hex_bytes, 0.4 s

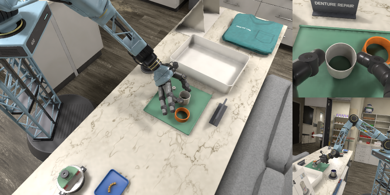R 156 747 568, 68 58 -44, -54 -1 -84, 49, tips 0 -38 176, 30 125 157, 0 34 178, -30 124 157. Camera 808, -2 80 59, 100 2 0

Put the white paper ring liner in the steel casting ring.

8898017A1800800800C8F8008287F88007838618007C17F280077E864
